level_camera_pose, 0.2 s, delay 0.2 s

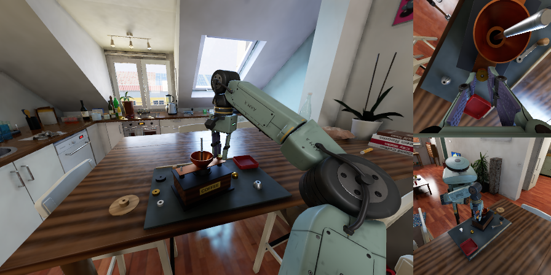R 52 222 464, -2 100 3, -77 -4 63, 23. Base. Head 13 19. Camera 352, 0 32 95, 100 0 0
R513555366498600503423496563023 B500500500 E500500

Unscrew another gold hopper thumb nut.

R512556367498600503401499489018
